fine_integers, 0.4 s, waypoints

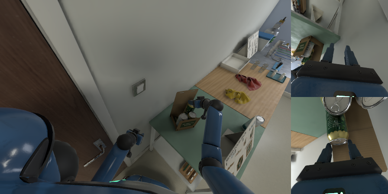R 714 -168 240, 62 33 -71, -47 88 0, 51. L 381 148 186, 56 -9 -82, 15 99 0, 36. Base. Camera 105 22 918, 62 19 -76, 29 -96 0
71444,-16823,24027,-5790,22977,2349,5131,38105,14816,18630,1958,25302,-645,3562,0,0,0

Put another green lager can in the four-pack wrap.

67574,-9662,23399,-5799,22938,2397,4155,38067,14798,18629,1958,25295,-646,3562,6,-2,1
